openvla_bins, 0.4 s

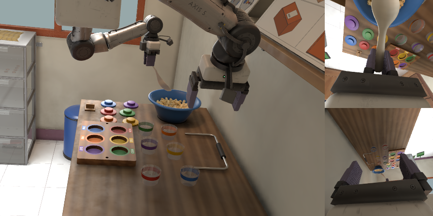R 113 -17 858, -18 74 65, -98 -6 -20, 94. L -60 -206 1752, -12 93 35, 38 37 -85, 18. Base. Camera 775, 13 -91 -39

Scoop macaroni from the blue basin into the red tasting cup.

128 128 128 128 128 128 255 173 129 117 106 33 131 0 128 128 128
